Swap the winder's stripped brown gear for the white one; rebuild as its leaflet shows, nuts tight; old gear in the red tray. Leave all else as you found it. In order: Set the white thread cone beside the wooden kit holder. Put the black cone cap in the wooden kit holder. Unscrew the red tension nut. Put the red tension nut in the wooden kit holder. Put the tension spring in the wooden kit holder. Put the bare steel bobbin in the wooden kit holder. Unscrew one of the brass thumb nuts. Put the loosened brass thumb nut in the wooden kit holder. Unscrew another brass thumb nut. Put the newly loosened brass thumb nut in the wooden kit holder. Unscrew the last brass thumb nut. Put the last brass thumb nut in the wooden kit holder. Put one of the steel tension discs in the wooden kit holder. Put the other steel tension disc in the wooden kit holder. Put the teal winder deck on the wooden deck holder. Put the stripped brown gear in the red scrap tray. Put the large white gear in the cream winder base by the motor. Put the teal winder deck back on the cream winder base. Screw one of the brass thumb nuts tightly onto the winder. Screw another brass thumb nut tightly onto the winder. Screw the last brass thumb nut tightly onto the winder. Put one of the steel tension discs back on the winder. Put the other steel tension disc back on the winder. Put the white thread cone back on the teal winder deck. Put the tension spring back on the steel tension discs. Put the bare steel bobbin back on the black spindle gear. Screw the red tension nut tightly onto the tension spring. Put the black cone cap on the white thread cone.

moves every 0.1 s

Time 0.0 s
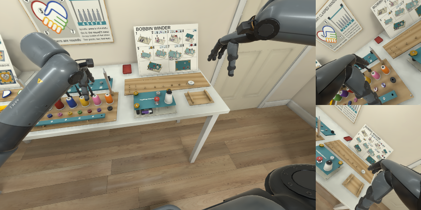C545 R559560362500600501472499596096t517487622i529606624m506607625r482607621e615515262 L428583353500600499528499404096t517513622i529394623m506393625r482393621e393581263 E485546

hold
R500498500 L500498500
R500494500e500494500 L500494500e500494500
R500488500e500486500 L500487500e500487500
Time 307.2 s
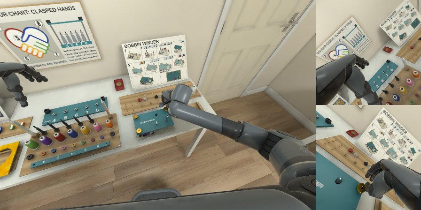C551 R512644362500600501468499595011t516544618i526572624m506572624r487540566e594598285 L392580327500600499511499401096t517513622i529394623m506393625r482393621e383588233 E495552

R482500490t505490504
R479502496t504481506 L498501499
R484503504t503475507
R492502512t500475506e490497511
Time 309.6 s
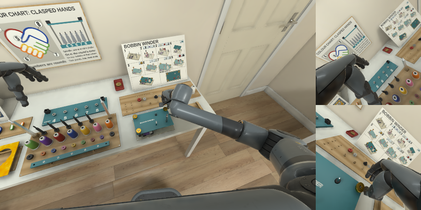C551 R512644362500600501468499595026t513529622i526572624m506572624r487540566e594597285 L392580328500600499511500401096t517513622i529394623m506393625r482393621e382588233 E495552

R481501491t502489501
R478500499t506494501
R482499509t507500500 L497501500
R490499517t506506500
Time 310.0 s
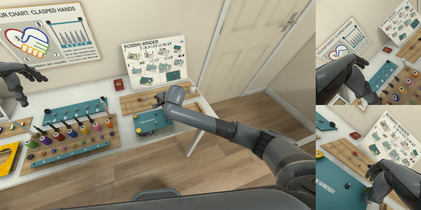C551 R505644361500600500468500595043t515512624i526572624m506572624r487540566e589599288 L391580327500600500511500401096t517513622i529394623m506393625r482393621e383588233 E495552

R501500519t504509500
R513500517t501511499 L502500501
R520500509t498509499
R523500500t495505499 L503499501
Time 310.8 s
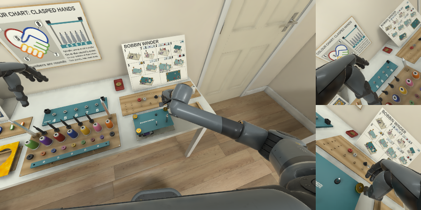C551 R512644362500600501468499595026t513529622i526572624m506572624r487540566e594597285 L392580328500600499511499401096t517513622i529394623m506393625r482393621e383588233 E495552

R491501483t502489502 L498500498
R496500485t505493501
R501499491t503499500
Rt502502499
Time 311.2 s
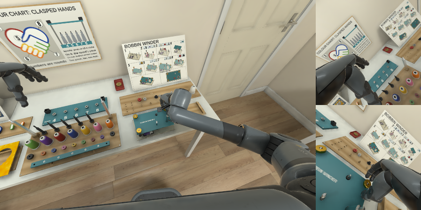C551 R511644357500600500468499595037t516518624i526572624m506572624r487540566e596598283 L392580327500600500511500401096t517513622i529394623m506393625r482393621e383588233 E495552

hold
Rt500502500
R500500500
hold
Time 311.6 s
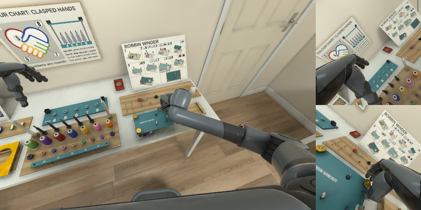C551 R511644356500600500468500595034t517521623i526572624m506572624r487540566e595598283 L391580327500600500511500401096t517513622i529394623m506393625r482393621e383588233 E495552

R500500501
R498500506
R495501511
R489501509
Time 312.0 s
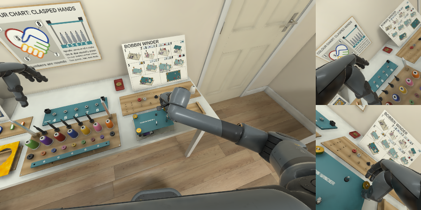C551 R509644359500600500468500595035t517520624i526572624m506572624r487540566e593598285 L391580327500600500511500401096t517513622i529394623m506393625r482393621e383588233 E495552

R485500506
R487499511t501505499
R493499516t501508499
R502500518t500510499
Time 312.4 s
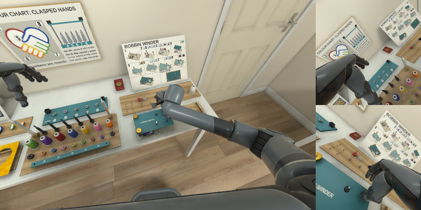C551 R504644363499600500468500595039t519516624i526572624m506572624r487540566e588599289 L392580327500600500511500401096t517513622i529394623m506393625r482393621e383588233 E495552

R512500516t498510499
R519500509t496507499
R522500500t495502500 L503499501
R517501490t496498500
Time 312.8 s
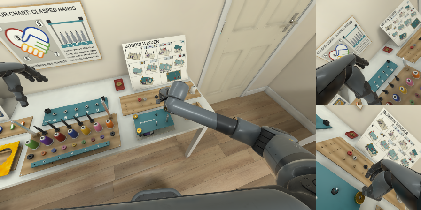C551 R510644366499600500468500595026t518529622i526572624m506572624r487540566e591597288 L392580327500600499511499401096t517513622i529394623m506393625r482393621e383588233 E495552

R509501484t497495501
R497500483t499492501
R488500485t501491501 L498500499
R481500492t503493501
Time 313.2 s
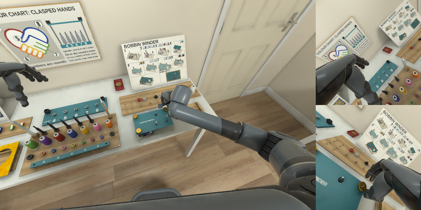C551 R511644361500600500468499595034t511521623i526572624m506572624r487540566e593598285 L391580327500600500511500401096t517513622i529394623m506393625r482393621e383588233 E495552

R479500500t506497501e487501510
R482500509t506503500
R490499517t505507500 L499501500
R502499518t503509500 L500500501
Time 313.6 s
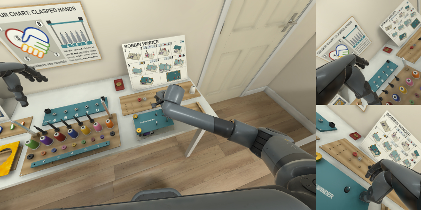C551 R504644363500600500468500595041t518514624i526572624m506572624r487540566e588599289 L392580327500600500511500401096t517513622i529394623m506393625r482393621e383588233 E495552

R512499516t500510499
R519500509t497508499
R523500501t494504499 L503500500
R518501490t494499500
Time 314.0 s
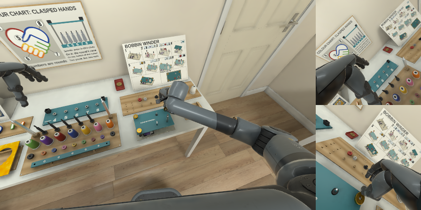C551 R510644367499600500468499595026t520529622i526572624m506572624r487540566e591597288 L392580327500600499511500401096t517513622i529394623m506393625r482393621e383588233 E495552

R510502483t495495501 L501499500
R499501482t497491502
R489501484t499489502
R480500491t501490501 L498500498
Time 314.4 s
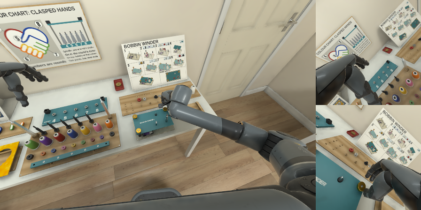C551 R511644361500600500468499595032t511523623i526572624m506572624r487540566e593598285 L392580328500600499511500401096t517513622i529394623m506393625r482393621e382588233 E495552

R478500499t505495501
R482500509t507501500
R489499517t506506500
R501499519t504509500
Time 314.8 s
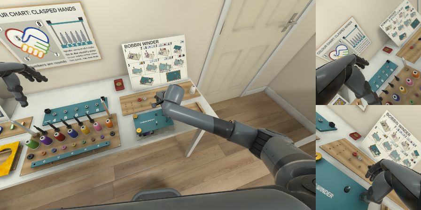C551 R504644363500600500468500595043t518512624i526572624m506572624r487540566e588599289 L391580327500600500511500401096t517513622i529394623m506393625r482393621e383588233 E495552

R512499517t501511499
R519500509t498509499
R523500502t495509499e516493495 L503499501
R522500494t491505499
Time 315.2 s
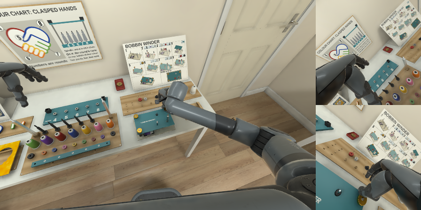C551 R509643367499600501468499595028t526528623i526572624m506572624r487540566e591597289 L392580327500600500511500401096t517513622i529394623m506393625r482393621e384588233 E495552

R515503485t490498500 L504499502
R503503481t490491502
R494502482t488482504 L500499498
R487501488t488474505
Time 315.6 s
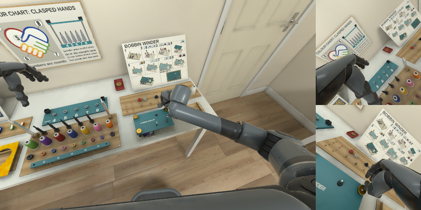C551 R511644361499600501469499595010t518545617i526572624m506572624r487540566e594598284 L392581327500600499511499401096t517513622i529394623m506393625r482393621e383587232 E495552

R483500494t492467506 L501498496
R485501501t495463506
R490501507t497462504 L498499496
R499502509t501464503
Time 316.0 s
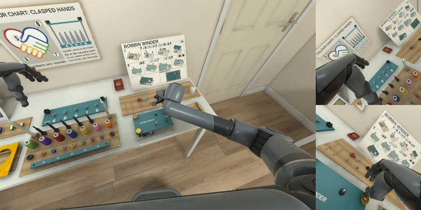C551 R505643365500600501468499595026t508529622i526572624m506572624r487540566e588598289 L391580327500600499511499401096t517513622i529394623m506393625r482393621e383588233 E495552

R508503508t504468501
R516504502t507473500
R521504494t505477499
R520505485
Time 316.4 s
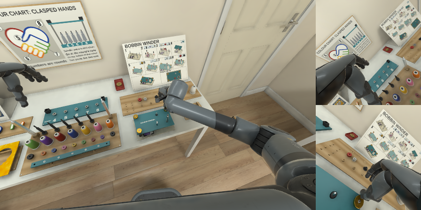C551 R509643367499600501468499595034t522522623i526572624m506572624r487540566e591597288 L392581327500600499511499401096t517513622i529394623m506393625r482393621e384588232 E495552

R515505479t495475500 L503498499
R507505477t492470500
R500505475t490464501 L504497497
R500509475t490463500e506502492 L503498498
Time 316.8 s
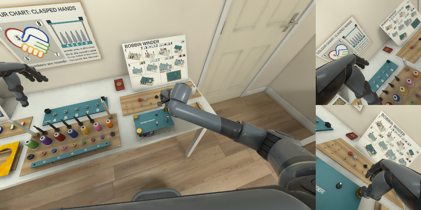C551 R510641362498600502468498595034t519521623i526572624m506572624r487540566e593598285 L392580328500600499511499401096t517513622i529394623m506393625r482393621e383588233 E495552

R504511480t492473499
R501502493t499510500 L499500501
Rt503522501
R498499500t504522501 L498500499
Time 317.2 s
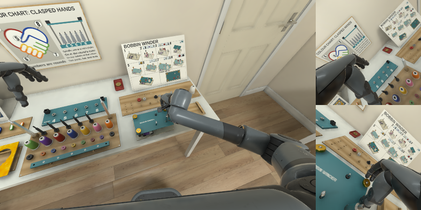C551 R511644356499600500468499595047t514509624i526572624m506572624r487540566e595599283 L392580327500600499511500401096t517513622i529394623m506393625r482393621e383588233 E495552

Rt502513500 L499500498
Rt501506500
R500500500
hold
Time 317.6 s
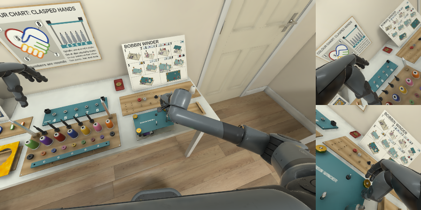C551 R510644356500600500468500595034t517521624i526572624m506572624r487540566e595599283 L391580327500600500511500401096t517513622i529394623m506393625r482393621e383588233 E495552

R500500500 L500500501
R501500500500499500500t500502500i500498500m500498500
R501500500500492500500t500505500i500496500m500496500
R501500500500483500500i500496500
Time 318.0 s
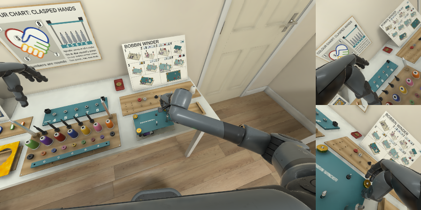C551 R511644356500600500463500593030t517523624i526570624m506570624r487540566e596598283 L391580327500600500511500401096t517513622i529394623m506393625r482393621e383588233 E495552

R501500500499469500500t500505500i500496500m500496500 L501500500
R502500500499460500500t500504500i500496500m500496500
R502499501500472501500t500504500i500496500m500496500
R501499501500490501500t500504500i500501500m500496500
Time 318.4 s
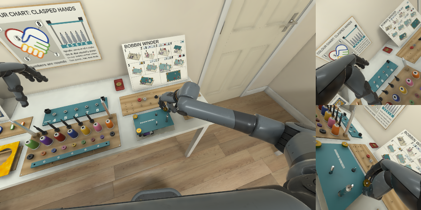C551 R511644356500600500426500567021t517529624i525567625m506565624r487540566e602588287 L391580327500600500511500401096t517513622i529394623m506393625r482393621e383588233 E495552

Rt500504500i500501500m500501500
Rt501508498i500494499m500497499
R500500499t503526490i499484496m500488495r500501498
R500500500500502500500t505535483i498479493m500482492r500500497
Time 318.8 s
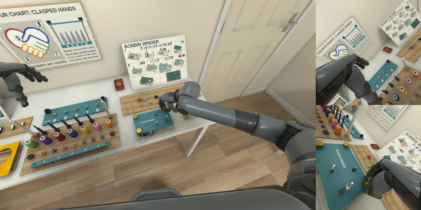C551 R511644357500600500425500566016t517532623i525566625m506564624r487540566e602587288 L392580327500600500511500401096t517513622i529394623m506393625r482393621e383588233 E495552

R499500499500513500500m500483492
R499500499500526500500t505534483i498479492m500482492r500500497
R499499499500531500500t507538480i498476491m500481491r500500497
R498499500500530500500t510542476i498474489m500479489r500500497
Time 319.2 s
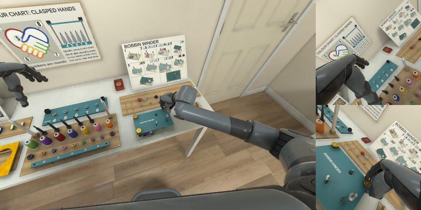C551 R511644356499600500449500586014t513534622i525565625m506563624r487540562e599595284 L391580327500600500511500401096t517513622i529394623m506393625r482393621e383588233 E495552

R499499500501519500500t512544473i498472488m500476487r500500497
R500499500501507499500t514545472
R500499500r500501498e500498503
Rt516544472r500501498
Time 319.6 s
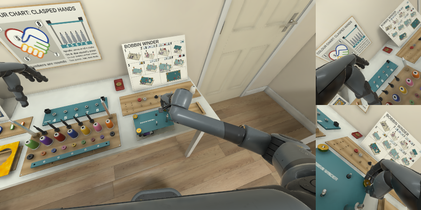C551 R511644356500600501464499593013t510534622i525564624m506563624r487541559e596598283 L392580327500600500511500401096t517513622i529394623m506393625r482393621e383588233 E495552

hold
R500499500500503500500
R499499500499517500500t515545472r500501499
R499499500499529500500
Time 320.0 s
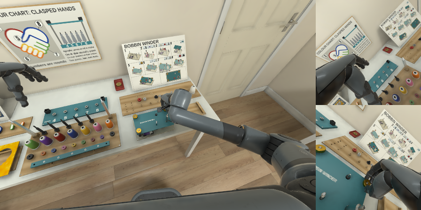C551 R511644356499600500474500597013t512534622i525564624m506562624r487541557e594600283 L391580327500600500511500401096t517513622i529394623m506393625r482393621e383588233 E495552

R499499500500522500500
R499499500
hold
Rt516545471r500501500
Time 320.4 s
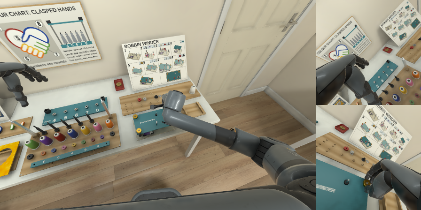C551 R511644356499600500493500600013t512534622i525564624m506562624r487542557e590603282 L391580327500600500511500401096t517513622i529394623m506393625r482393621e383588233 E495552

R499499500500503500500
R499499500500517500500
R498499500500529499500e473512504
R498498500500522499500
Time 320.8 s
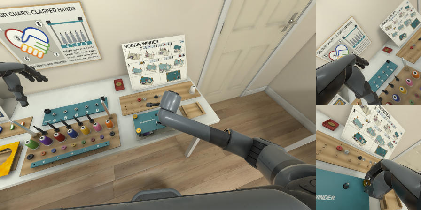C551 R510644356499600500515500599013t513533622i525564624m506561624r486543557e584606283 L391580327500600500511500401096t517513622i529394623m506393625r482393621e383588233 E495552

R498498500500509500500t516546471m500478488
hold
hold
R498498501500517500500
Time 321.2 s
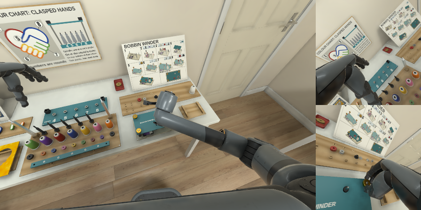C551 R510644356499600500522500598013t514533623i525565625m506561624r486543557e582607283 L391580327500600500511500401096t517513622i529394623m506393625r482393621e383588233 E495552

R498498501500531500500
R497498501501523499500
R497498501501509499500
R498498501500503500500t518546471i498472487m500480488
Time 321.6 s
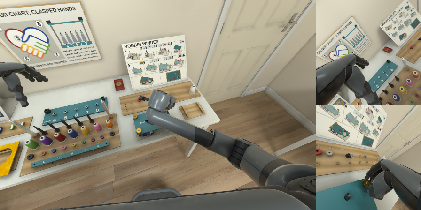C551 R511645356500600500549500587012t512534622i525565625m506560624r486543557e573609284 L392580327500600500511500401096t517513622i529394623m506393625r482393621e383588233 E495552

hold
R497498502500502501500
R496498504500509500500t515544472i498470487m500495498
R496498505500516500500e483500506
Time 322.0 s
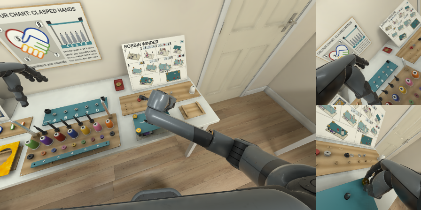C551 R510644356500600500554500584003t519535622i525568625m506542614r486543557e571610284 L391580328500600500511500401096t517513622i529394623m506393625r482393621e383588234 E495552

R498499505501512500500t511543473i497468486m500501501
hold
hold
hold
